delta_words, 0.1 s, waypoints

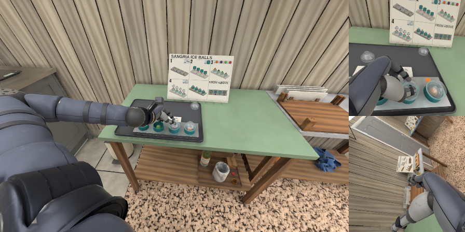R 502 20 23, 13 -8 99, 95 29 -10, 96, tips 15 -12 123, 21 106 124, 4 106 125, -13 107 122, -28 104 102. L -7 429 469, 68 72 10, 12 2 -99, 7, tips 18 -29 125, 17 -58 126, 7 -44 66, -10 -42 58, -21 -41 53. Base. Head 34 41. Camera 516, 0 65 76, 100 0 0

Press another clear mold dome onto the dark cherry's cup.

R right 2 down 1 away 4 tipaway 0t500500500i500500500r500500500 L up 7 tipnear 1 ccw 1 tipleft 1 close 7t498485496i501514495m500499498r500500500l500499500 B500500499 E497499
